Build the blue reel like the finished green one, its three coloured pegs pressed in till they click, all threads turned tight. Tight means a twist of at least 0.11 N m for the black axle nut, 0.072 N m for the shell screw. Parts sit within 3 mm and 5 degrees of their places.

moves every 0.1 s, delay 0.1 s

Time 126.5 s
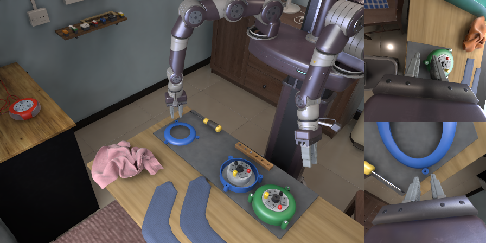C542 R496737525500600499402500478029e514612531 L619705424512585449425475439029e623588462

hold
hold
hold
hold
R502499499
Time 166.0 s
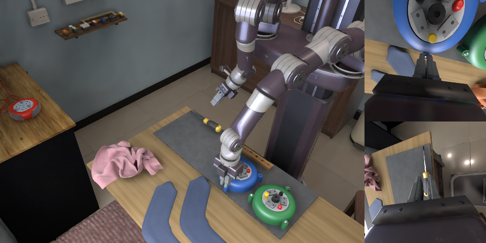C542 R541716523451587509566530569016e562598503 L546733423500600500573500432007e586623446

L501498500
L501498498
L501498497
L501500499
L501501500
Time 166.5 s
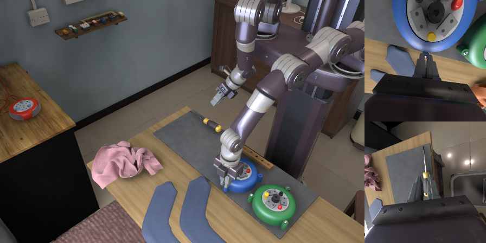C542 R541716523451587509566530569016e562598503 L546732423500600500573500432007e587623446

L500501500
hold
hold
hold
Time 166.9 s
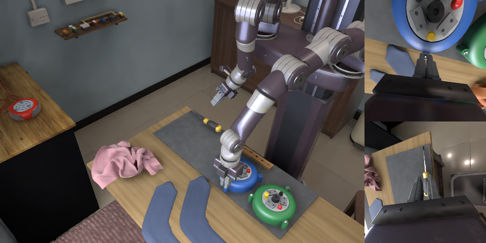C542 R541716524451587509566530569016e562598503 L546733422500600500573500432007e587623446

L501499500
L500498500
L499498501
L499498502
L500500502
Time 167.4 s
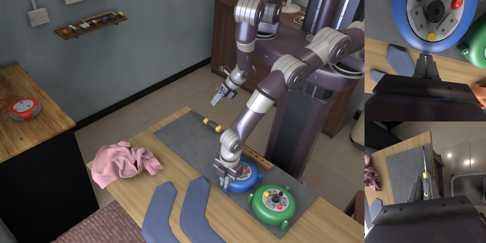C542 R541716523451587509566530569016e562598503 L546732423500600500573500432007e586623446

L500501501
L501501500
hold
hold
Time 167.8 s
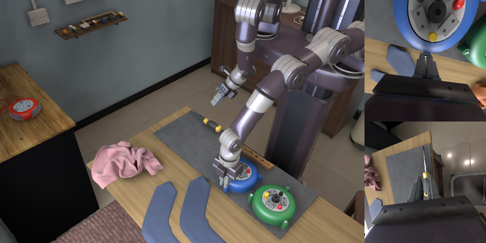C542 R541716524451587509566530569016e562598503 L546733423500600500573500432007e586623446

L501499500
L501498500
L503498501
L504498501
L503500501
